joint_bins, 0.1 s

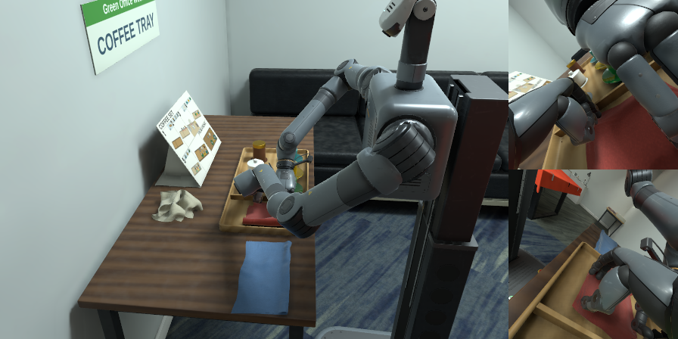R joints 28 83 -66 120 121 -36 -83, 349 -199 30, -1 17 -98, -4 98 17, 46, tips 17 16 123, 26 78 125, 6 78 125, -15 78 121. L joints 47 4 -68 69 71 -35 -33, 465 -248 20, 0 -25 -97, -3 97 -25, 0, tips 23 -44 81, 23 -47 124, 6 -44 75, -13 -40 67. Torso joints 727. Base. Camera 260 1018 868, 15 -86 -49, -99 -16 -2

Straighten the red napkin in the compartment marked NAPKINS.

128 130 129 130 128 128 129 122 128 128 128 128 128 128 128 128 128 128 128 128 128 131 128 134 125 126 133 0 128 128 128 128 128 128 128 128 128 128 128 128 128 128 128 128
